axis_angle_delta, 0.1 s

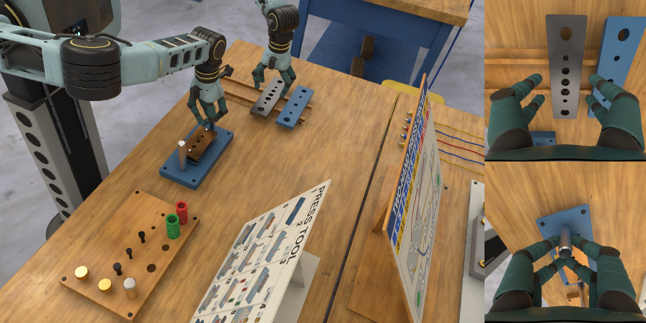R 413 63 90, 1 -1 -100, 96 -26 1, 12, tips 19 -14 131, 19 14 131, -19 6 128, -19 -7 128. L 502 315 65, 0 0 -100, 100 1 0, 67, tips 19 41 131, 19 -41 131, -19 -41 131, -19 41 131. Camera 791 -629 803, -24 62 -74, 90 43 7

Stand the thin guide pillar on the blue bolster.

right position: 0.0 0.0 0.0; gripper: 2.0; thumb: 0.0 -0.5 0.0; index: 0.0 0.5 0.0; middle: 0.0 0.5 0.0; ring: 0.0 -0.5 0.0
left position: 0.0 0.0 0.0; rotation: 0.99 -0.17 0.04 0.1; gripper: 6.7; thumb: 0.0 0.1 0.0; index: 0.0 0.0 0.0; middle: 0.0 0.0 0.0; ring: 0.0 0.0 0.0
